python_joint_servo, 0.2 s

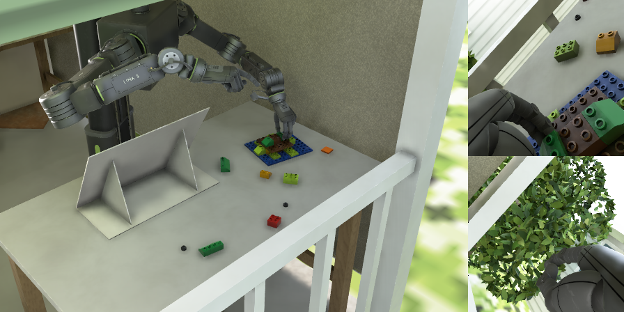R joints 111 97 -88 128 79 -45 23, 472 -340 416, 48 13 -87, 84 22 50, 0, tips 28 65 79, 24 92 102, 5 34 54, -8 32 50, -18 31 46. L joints 40 38 -59 100 48 -55 9, 516 93 55, 1 -1 -100, -73 68 -1, 26, tips 13 -19 104, 20 -57 105, 6 -58 105, -8 -34 48, -18 -34 43. Torso joints 763. Base. Camera 806 -1604 1077, -22 81 -55, 96 27 0
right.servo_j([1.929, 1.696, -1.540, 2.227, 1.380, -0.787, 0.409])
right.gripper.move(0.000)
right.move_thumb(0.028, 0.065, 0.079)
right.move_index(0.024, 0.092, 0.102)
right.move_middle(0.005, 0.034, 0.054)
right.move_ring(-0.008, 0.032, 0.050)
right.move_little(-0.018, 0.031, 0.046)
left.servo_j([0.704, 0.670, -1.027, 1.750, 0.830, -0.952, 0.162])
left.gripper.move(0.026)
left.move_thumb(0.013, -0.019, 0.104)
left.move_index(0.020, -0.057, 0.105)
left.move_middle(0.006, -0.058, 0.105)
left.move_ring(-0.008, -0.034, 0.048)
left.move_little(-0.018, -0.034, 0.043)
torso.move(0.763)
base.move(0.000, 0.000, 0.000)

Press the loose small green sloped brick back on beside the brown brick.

left.servo_j([0.700, 0.669, -1.028, 1.750, 0.826, -0.950, 0.164])
left.gripper.move(0.011)
left.move_thumb(0.016, -0.048, 0.093)
left.move_index(0.018, -0.041, 0.100)
left.move_middle(0.005, -0.044, 0.100)
left.move_ring(-0.008, -0.034, 0.047)
left.move_little(-0.018, -0.034, 0.044)
